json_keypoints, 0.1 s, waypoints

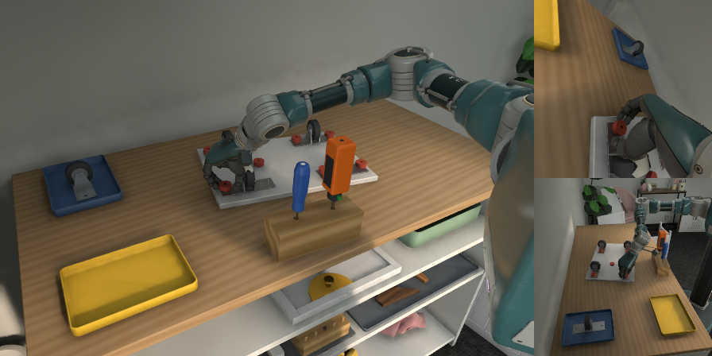R 604 -257 37, 2 -21 -98, 99 13 -1, 31, tips 17 24 124, 24 70 125, 5 69 125, -9 40 62, -21 39 56. Base. Camera 232 443 557, 30 -79 -54, -93 -37 3
{"arm": {"points": [602.3, -232.0, 154.3, 579.1, -260.4, 37.3, 629.8, -253.9, 36.8], "thumb": [17.1, 23.6, 123.9], "index": [24.1, 70.1, 125.1], "middle": [5.2, 69.4, 124.9], "ring": [-9.3, 39.7, 62.0], "little": [-21.1, 39.2, 56.4]}, "base": [0.0, 0.0, 0.000]}

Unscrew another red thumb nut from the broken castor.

{"arm": {"points": [610.4, -230.2, 155.0, 580.5, -252.5, 38.2, 630.6, -259.0, 37.6], "thumb": [15.7, 23.3, 123.9], "index": [24.6, 70.1, 125.1], "middle": [5.4, 69.6, 124.9], "ring": [-9.3, 39.8, 62.2], "little": [-20.4, 38.7, 58.0]}, "base": [0.0, 0.1, 0.000]}
